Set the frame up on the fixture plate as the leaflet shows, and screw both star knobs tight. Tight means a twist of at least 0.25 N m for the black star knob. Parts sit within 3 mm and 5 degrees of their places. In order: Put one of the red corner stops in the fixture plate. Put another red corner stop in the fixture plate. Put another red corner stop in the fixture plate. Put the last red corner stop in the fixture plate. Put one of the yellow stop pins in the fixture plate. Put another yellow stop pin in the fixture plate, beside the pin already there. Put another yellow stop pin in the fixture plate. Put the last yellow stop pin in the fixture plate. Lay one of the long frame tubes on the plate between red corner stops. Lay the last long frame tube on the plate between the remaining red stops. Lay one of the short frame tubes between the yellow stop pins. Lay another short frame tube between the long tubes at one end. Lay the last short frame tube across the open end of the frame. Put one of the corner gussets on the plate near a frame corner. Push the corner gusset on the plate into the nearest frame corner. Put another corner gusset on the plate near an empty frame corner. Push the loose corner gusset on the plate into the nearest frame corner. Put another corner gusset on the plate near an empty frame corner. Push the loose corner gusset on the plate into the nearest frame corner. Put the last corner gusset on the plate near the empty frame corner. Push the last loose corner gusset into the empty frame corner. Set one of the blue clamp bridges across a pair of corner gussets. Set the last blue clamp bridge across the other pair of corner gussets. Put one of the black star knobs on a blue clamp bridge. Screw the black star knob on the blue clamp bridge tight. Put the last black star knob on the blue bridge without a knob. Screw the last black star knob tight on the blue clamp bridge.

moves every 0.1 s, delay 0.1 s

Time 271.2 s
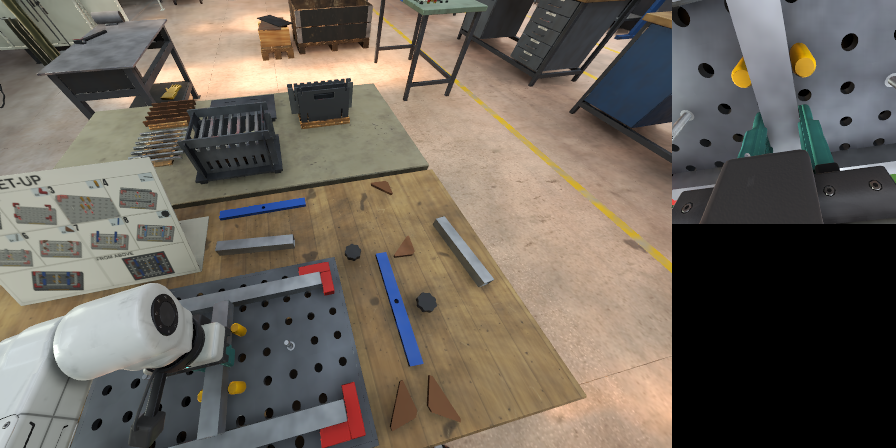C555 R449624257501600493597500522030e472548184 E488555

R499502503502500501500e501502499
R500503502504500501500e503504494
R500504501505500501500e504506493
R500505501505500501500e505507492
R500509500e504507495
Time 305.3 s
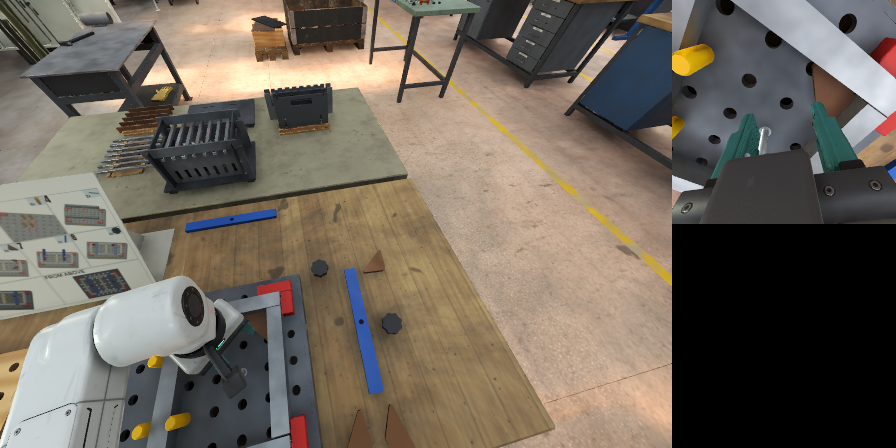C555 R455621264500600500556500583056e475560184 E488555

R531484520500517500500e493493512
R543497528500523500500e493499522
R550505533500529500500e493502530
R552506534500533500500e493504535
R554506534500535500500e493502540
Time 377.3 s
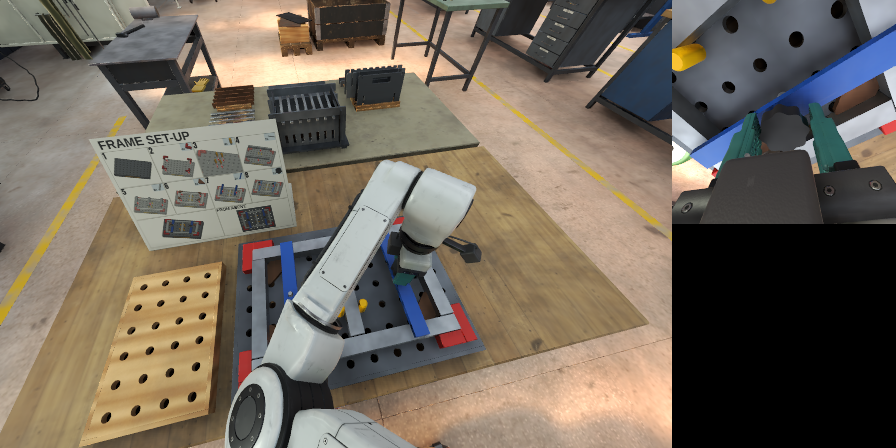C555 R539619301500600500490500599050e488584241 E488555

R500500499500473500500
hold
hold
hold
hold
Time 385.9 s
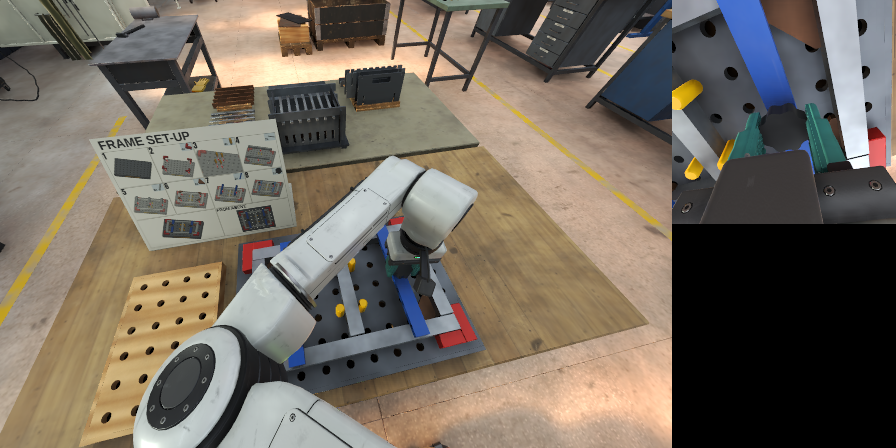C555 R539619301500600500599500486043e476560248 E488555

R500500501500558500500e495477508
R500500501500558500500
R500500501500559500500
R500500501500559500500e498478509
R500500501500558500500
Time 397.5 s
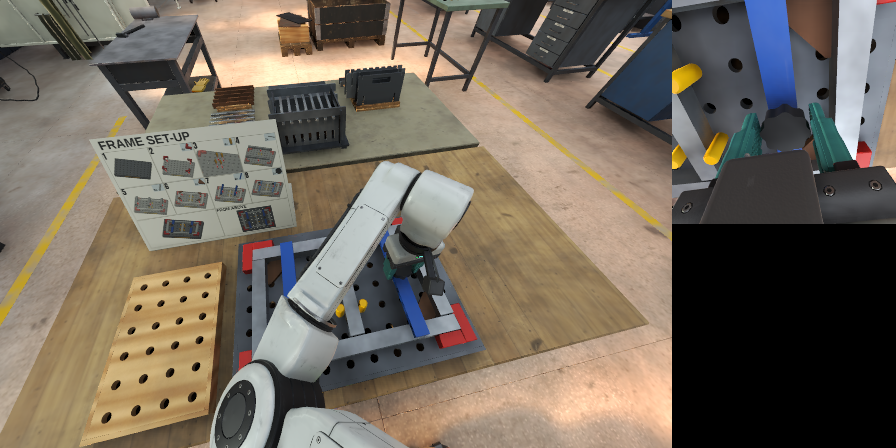C555 R539620301501600500589499546050e488584240 E488555

R500499499500444501500e512516497
R500500500500447500482e504505500
R499500500500464500500e500500500
R501500500500485500500
hold
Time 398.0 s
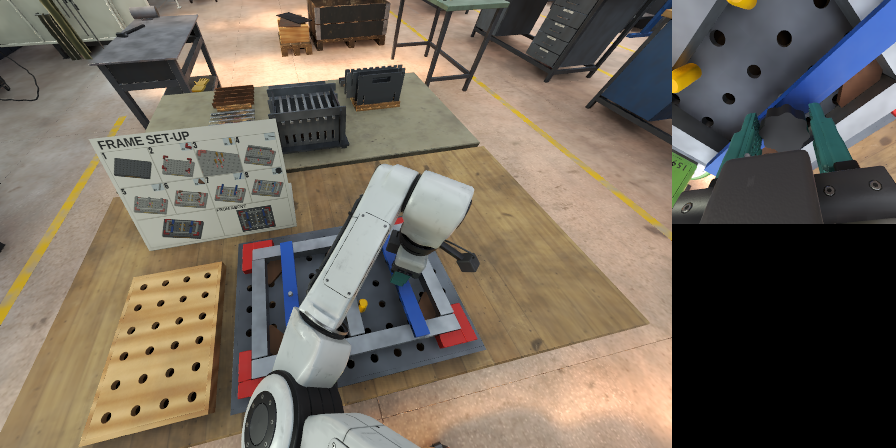C555 R539620301500600500534500594044e491588239 E488555

hold
hold
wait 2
R501500501500522500500e477468509
R501500501500544500500e460438518
R500500500500554500500e467441517
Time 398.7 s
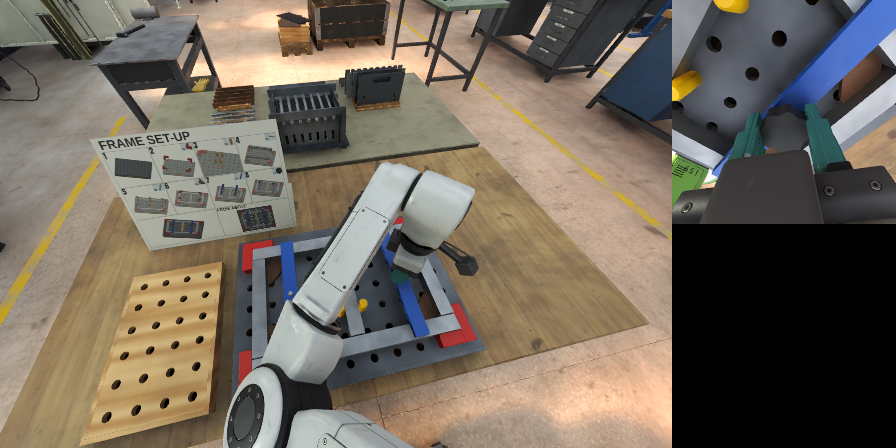C555 R539620301500600500568500573043e483576243 E488555

R500500500500555500500
R501500500500555500500
R501500500500554500500e491475508
R500500500500554500500
R500500500500554500500
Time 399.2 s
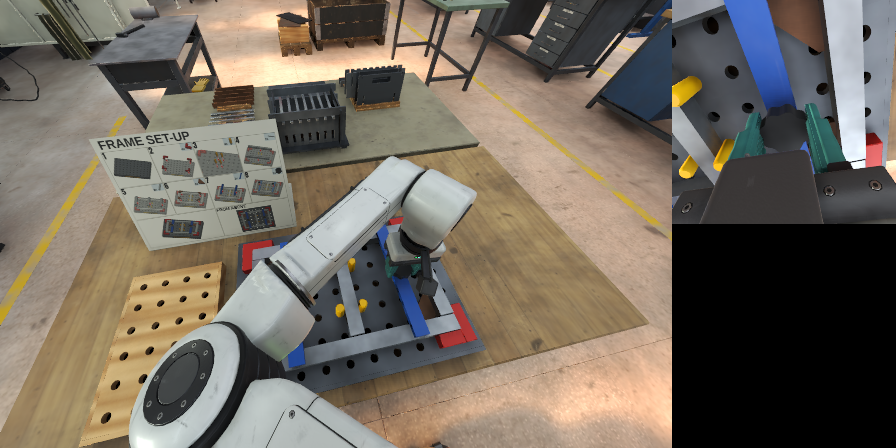C555 R539620301500600500600500493043e476560248 E488555

R500500500500554500500
R500500500500554500500e497487504
R500500500500553500500
R499500500500553500500
R499500500500554500500
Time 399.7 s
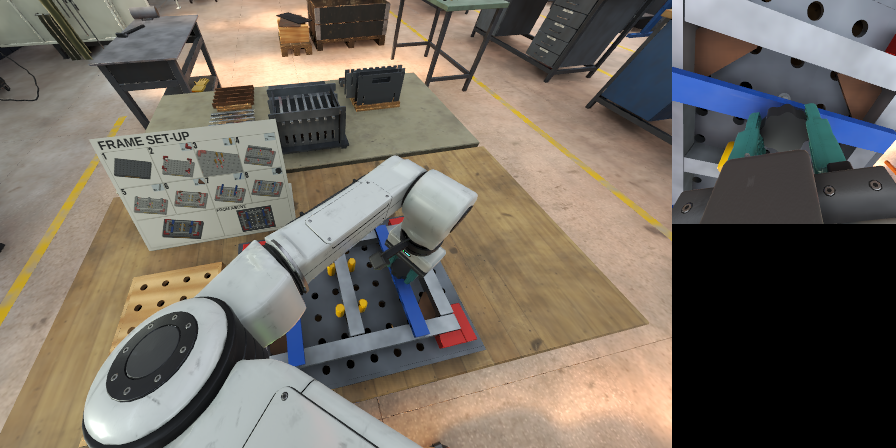C555 R539620301500600500550500413043e475552251 E488555

R499500500500551500500
R499500500500532500500e499487505
R499500500500512500500
hold
hold
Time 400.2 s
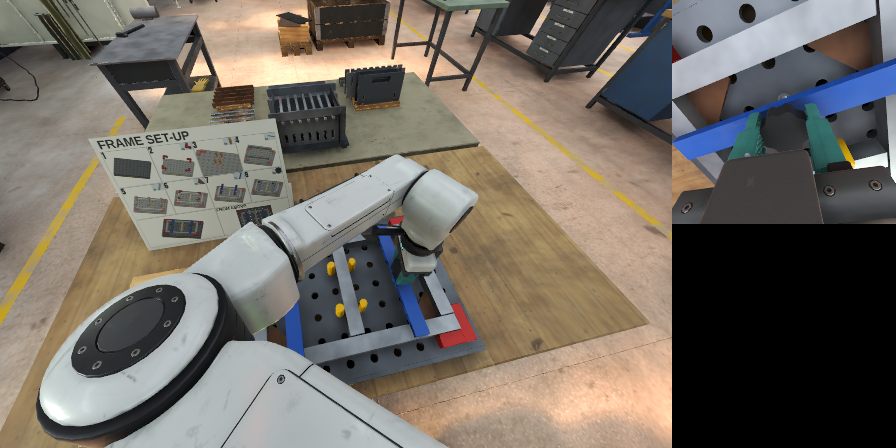C555 R539620301500600500503500400043e474547252 E488555

R499500501500509500500
R499500501500519500500
R499500501500523500500
R499500501500523500500
R499500501500523500500
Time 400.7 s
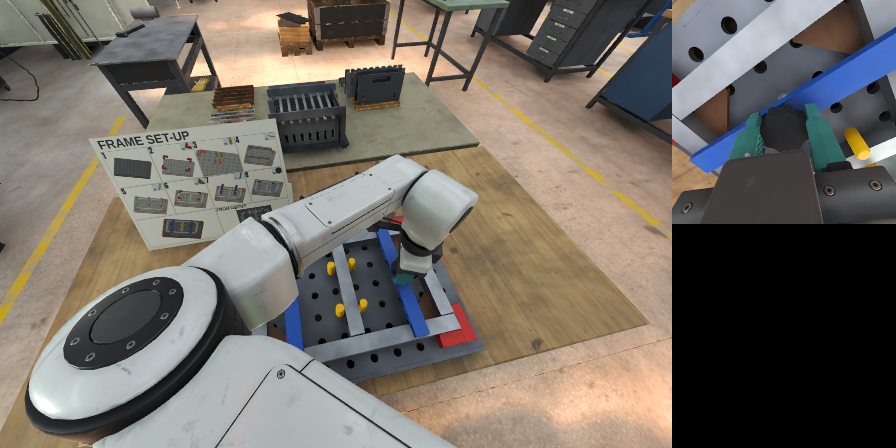C555 R539620301500600500472500404043e474544253 E488555

R499500501500523500500
R499500501500524500500
R499500501500524500500
R499500501500523500500e501491504
R499500501500523500500
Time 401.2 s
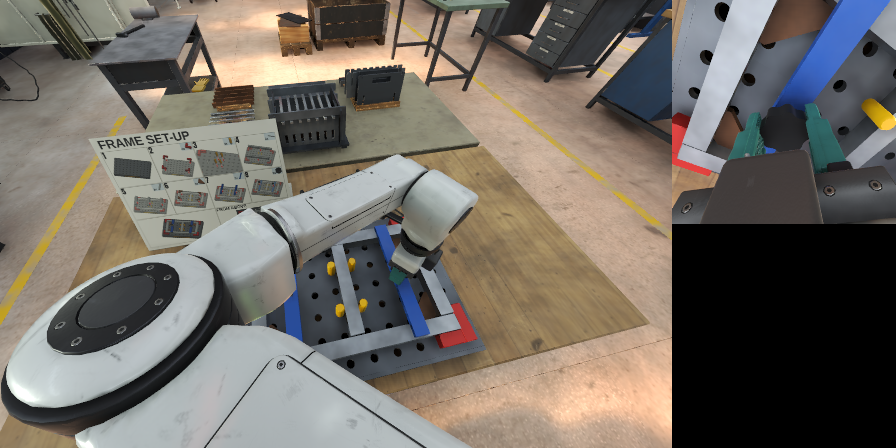C555 R539620301500600500435500424043e474541255 E488555

R499500501500524500500e500497501
R499500501500523500500e500508497
R499500501500518500500
R499500502500513500500
R500500500500499500500
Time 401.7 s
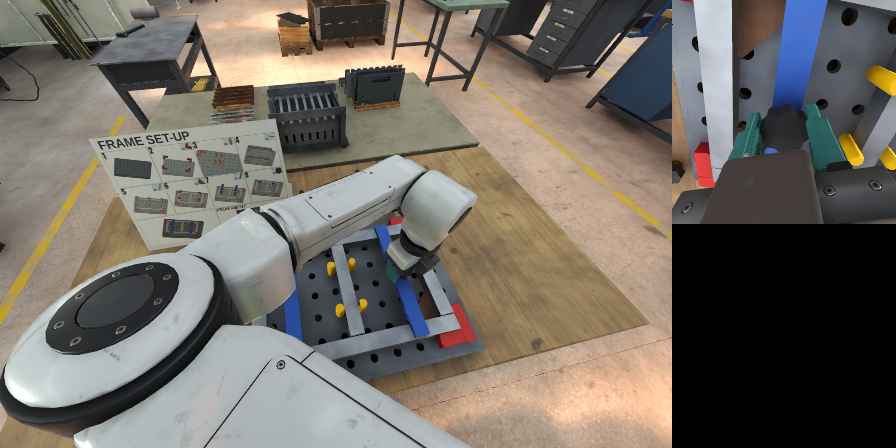C555 R539620301500600500413500450043e474541254 E488555

hold
hold
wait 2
R500500500500498500514
R500500500500499500511
hold
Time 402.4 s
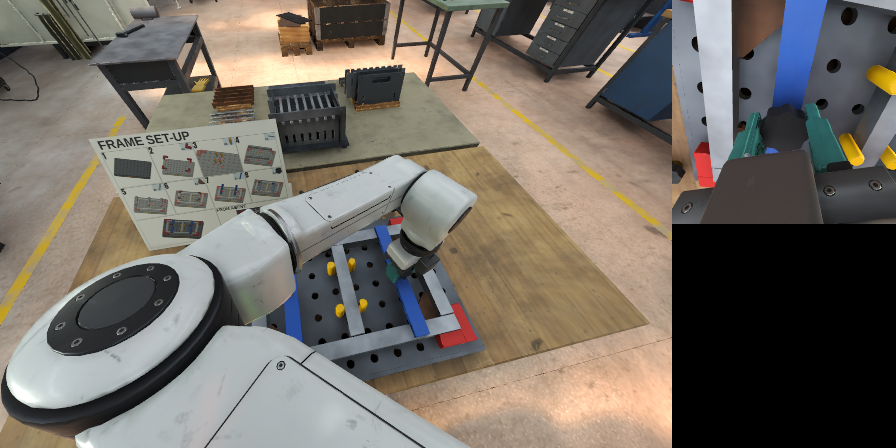C555 R539620301500600500415500447043e474542254 E488555

hold
R500498500500499500504
R500487500
R501473500500499500500e497490498
R504468505500494500500e500498501
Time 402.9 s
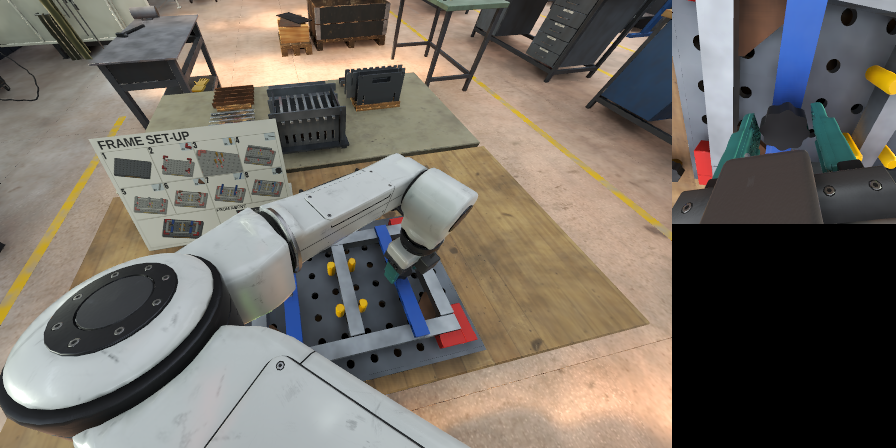C555 R539617301500600500416500446059e473540254 E488555

R509471513500487500500e505501510
R517486526500478500500
R524502538500470500500
R528511543500464500500
R527513542500461501500
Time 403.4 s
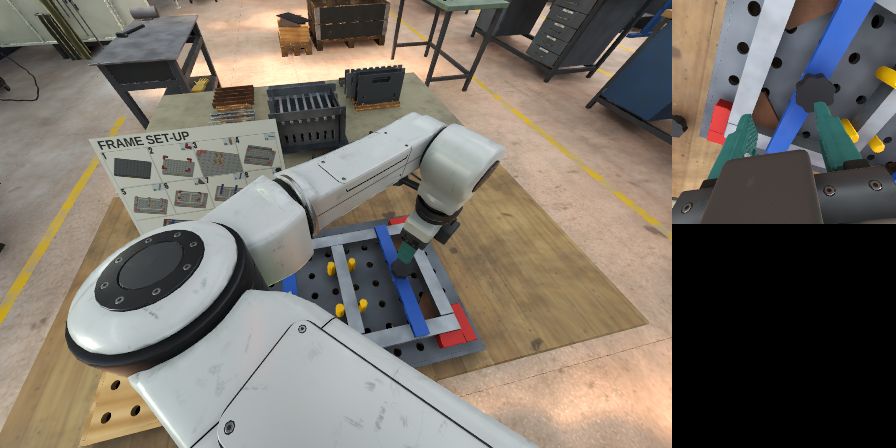C555 R547609314501600500441500419060e482544267 E488555

R526513541500460501500
R526513541501459500500e532512531
R525512541501459500500e533510529
R526512541501460500500e536511528
R528514544500461500500e540510528
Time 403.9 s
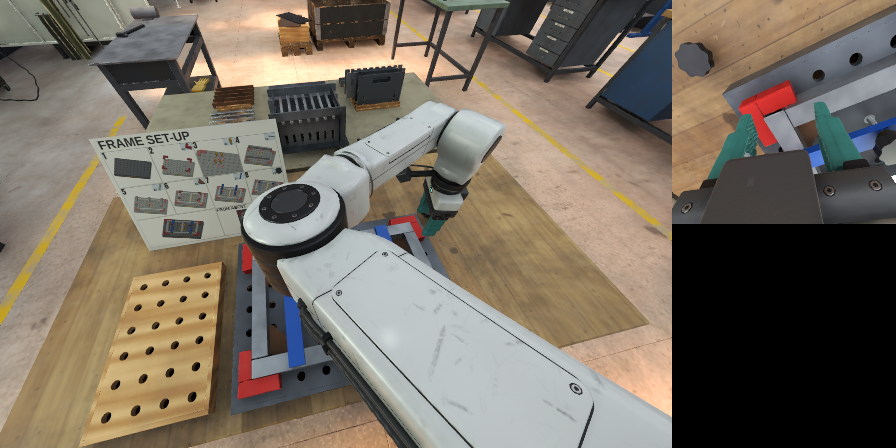C555 R561616336500600499511499401060e500551284 E488555

R529514546501462500500
R526513543501468501500
R522511535501477501500
R514507522501487500500
R505502509
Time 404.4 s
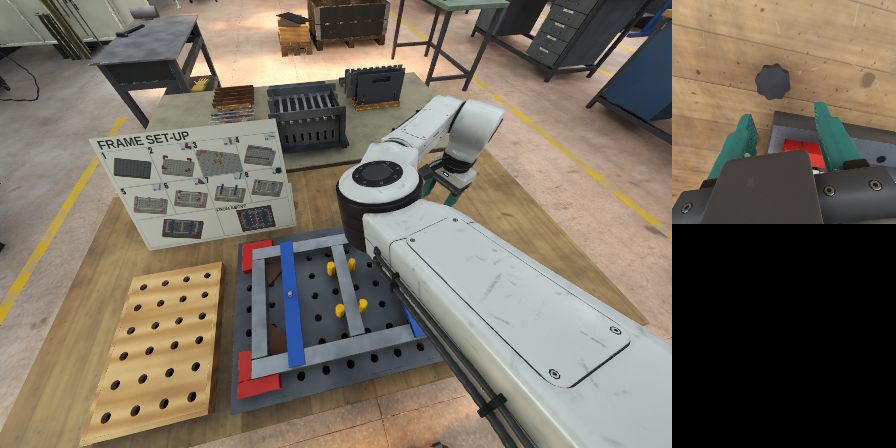C555 R574622356500600499562499422060e520554296 E488555

R500499502
hold
R500501500
R500509502500505500500
R500520503500511500500
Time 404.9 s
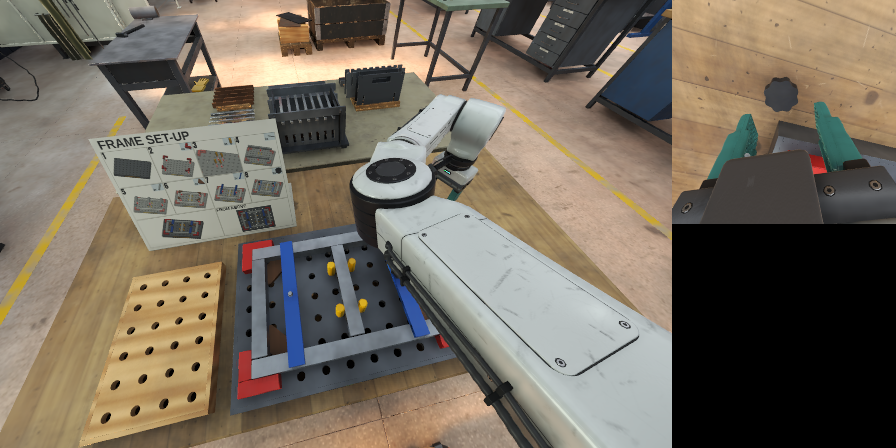C555 R574623358500600500563500422060e521555296 E488555

R500528502500511500500
R500531501501507500500
R500528501501504500500e507510499
R500523500500502500471
R500514500500500500500
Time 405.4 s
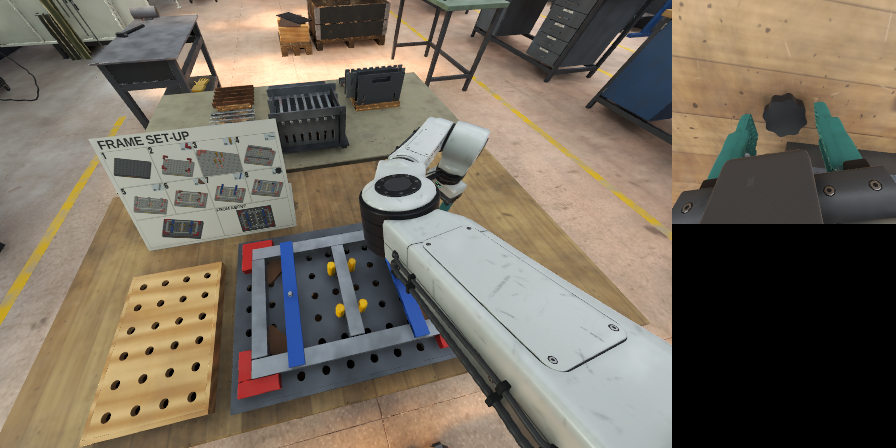C555 R574638359500600500551500414060e525561295 E488555

hold
hold
hold
hold
hold
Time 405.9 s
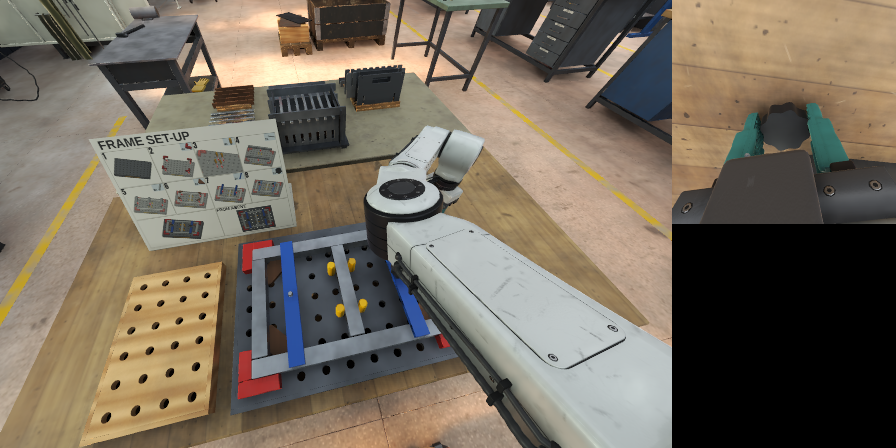C555 R574640359500600500552500414044e525562295 E488555

hold
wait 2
R500485500500496500500
R498468498500489500500
R490455493500479500500
R480453486500470500500e468482492
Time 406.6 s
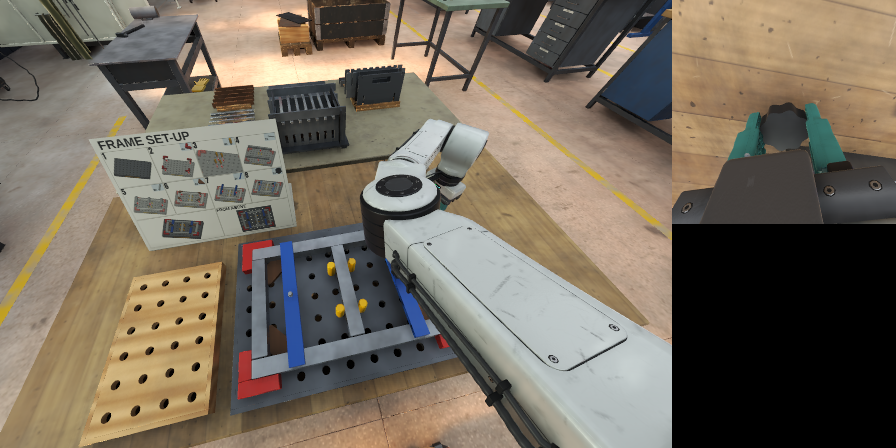C555 R573629357500600500565500424043e520558295 E488555

R470463479500465500500e461487485
R463476474499462500500e459497477
R461488472499461500500e462505473
R462494472499461500500e465506471
R464498473499462500500e468507470
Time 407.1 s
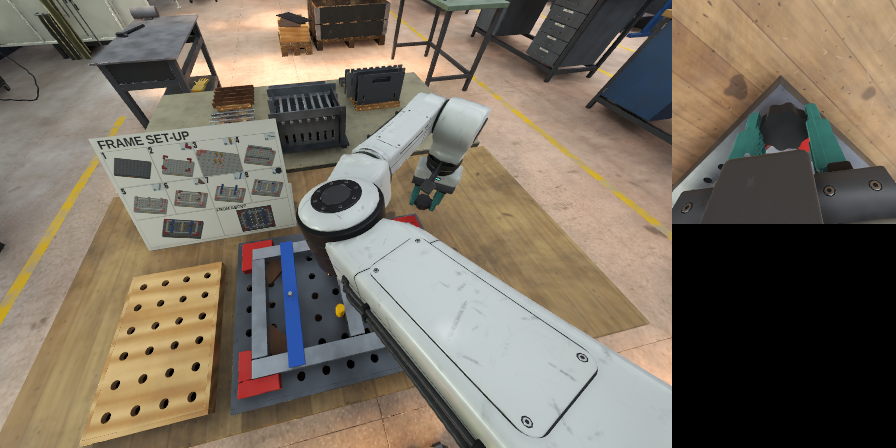C555 R555617344500600500598500482043e500556282 E488555

R465498474500462500500e471508470
R466498475500462500500e474509469
R467497476500461500500e477509469
R468497477499461500500e480510469
R468497477499462500500e482510469
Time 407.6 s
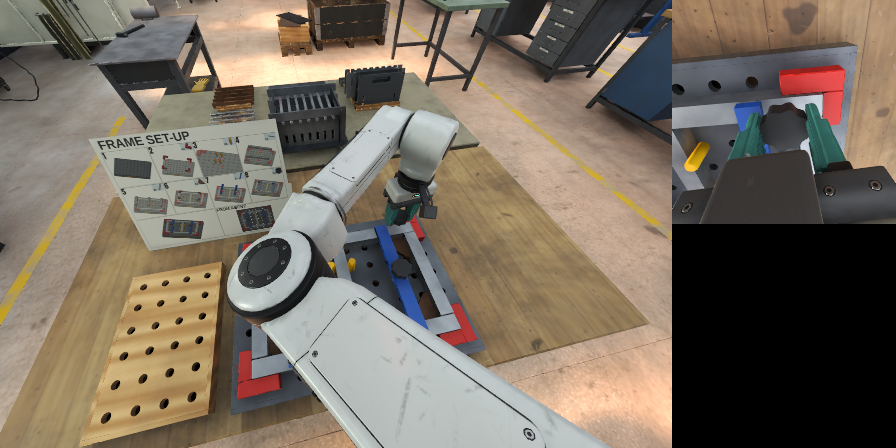C555 R539616332500600500590500544043e487561266 E488555

R468497477500462500500e483510467
R468497477500462500500e485510467
R468497477500462500500e487510467
R468498476499462500500e489510466
R467497476499462500500e485499466
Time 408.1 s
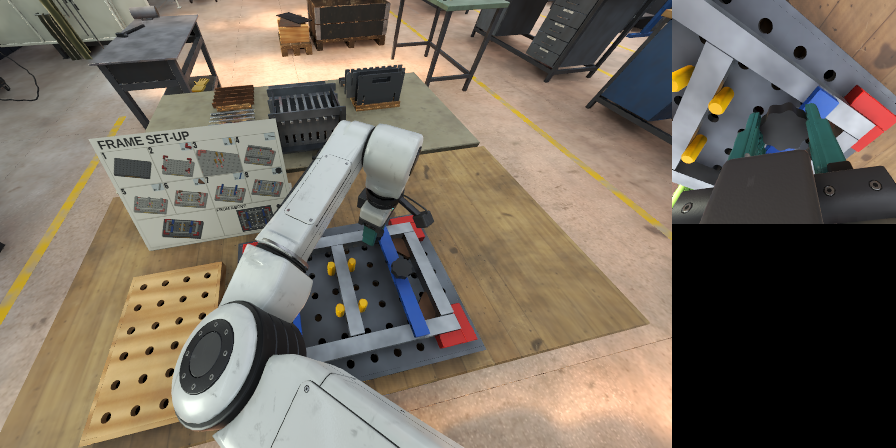C555 R522615320500600500540500592043e479566247 E488555

R467497476500462500500e485494467
R465497475500461500500e488500464
R465497474500461500500e489498463
R462497473500462500500e489492462
R460496471500463500500e492495460
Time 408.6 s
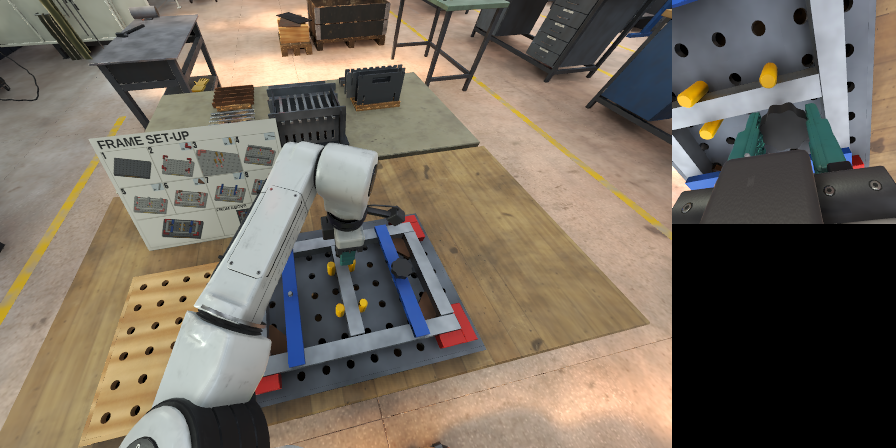C555 R503613306500600500471500596043e473564228 E488555

R457496468500463500500e496501457
R456496467499464500500
R458496470499470500500
R465497475500478500500
R480498485500488500500
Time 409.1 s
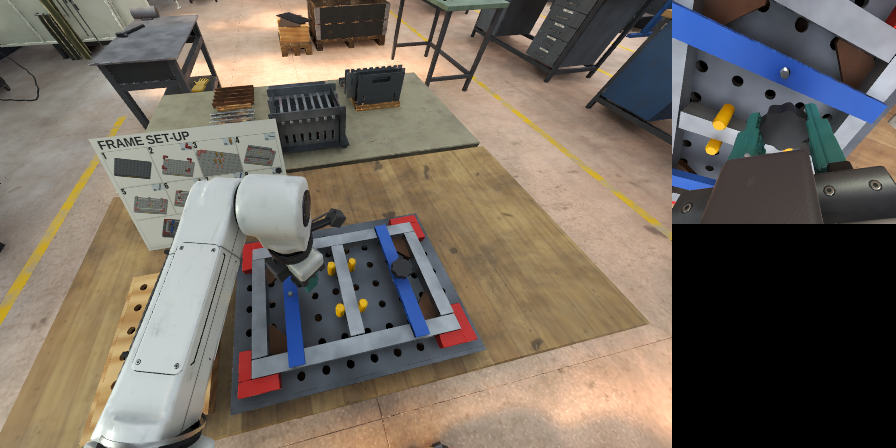C555 R481612290501600500421501561043e473566208 E488555

R493499494
hold
hold
R500508500500500501500
R500517500e502504498
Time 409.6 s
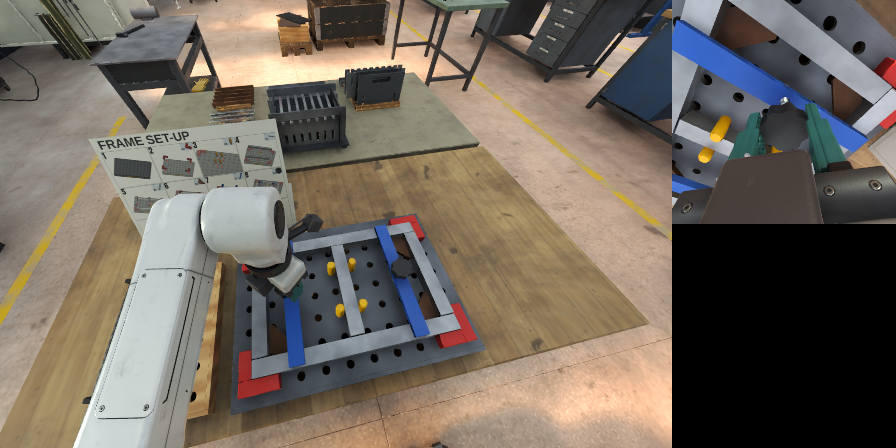C555 R478612288500600500417500555043e473566206 E488555

R500518500
R499512499
R500506500
hold
hold
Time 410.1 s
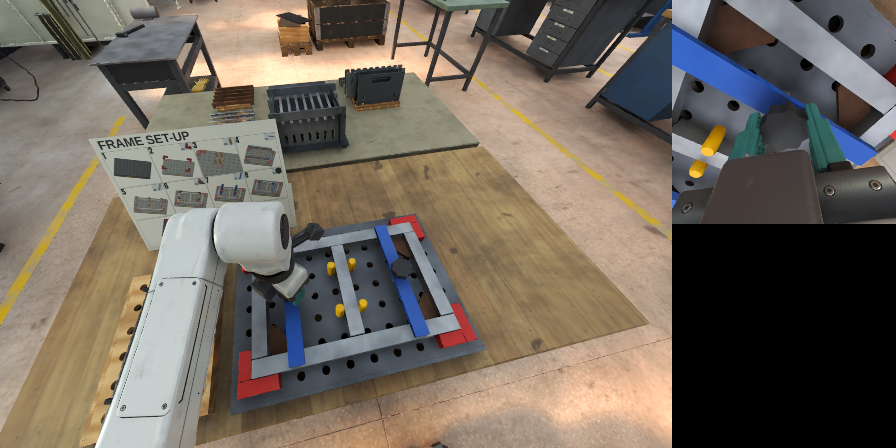C555 R478618288500600500417500555043e474568206 E488555

R499502500500523500500
R499502500500547500500e493485498
R499502500500557500500
R500502500500558500500
R500502499500558500500e493483499
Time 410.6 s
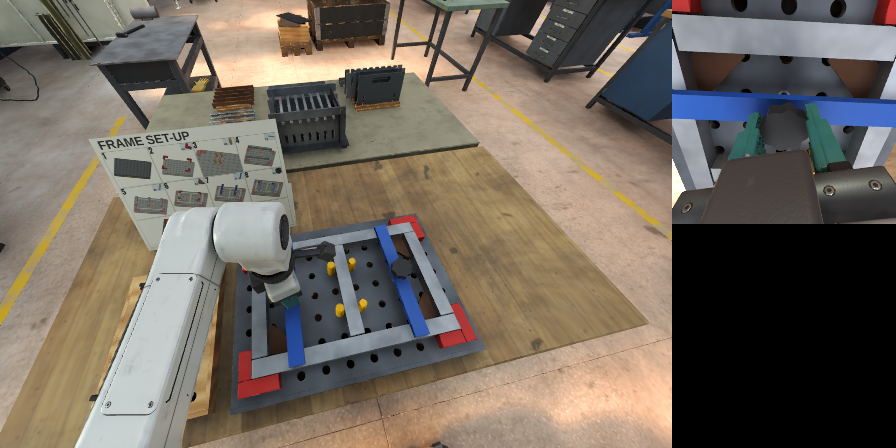C555 R478618288500600500476500597043e471562205 E488555

R500502499500558500500
R500502499500558500500e494483500
R500502499500558500500
R500502499500558500500
R500502499500558500500e496485501
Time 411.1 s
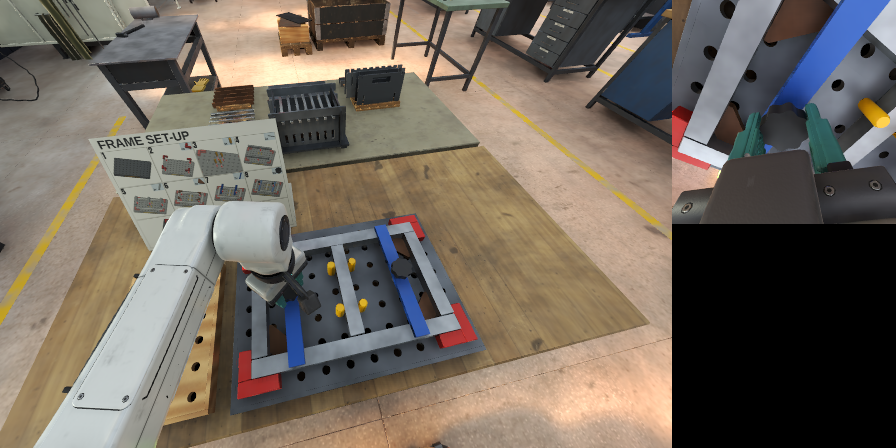C555 R478618288500600500572500569043e468553206 E488555

R500502499500558500500
R499502499500558500500
R499502499500558500500e497488502
R499502499500558500500
R499502499500558500500
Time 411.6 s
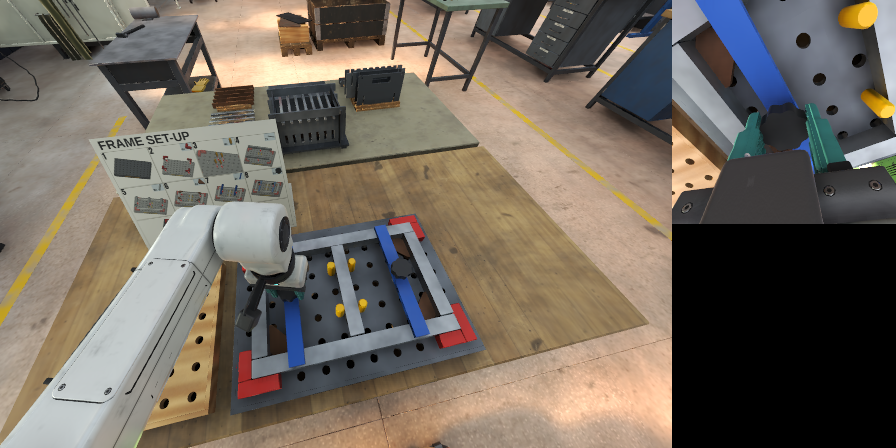C555 R478618288500600500596500472043e466546207 E488555

R499502499500558500500e498490503
R499502499500558500500
R499502499500558500500e498489503
R499502499500558500500
R499502499500558500500
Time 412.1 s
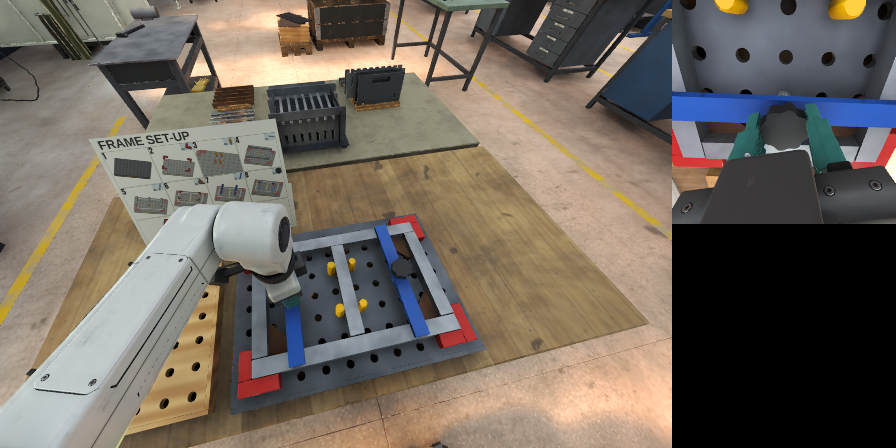C555 R478618288500600500523500403043e465541208 E488555

R499502499500559501500e501505500
R499502499500556501500
R499502499500542500500
R499502499500528500500
R499502499500521500500
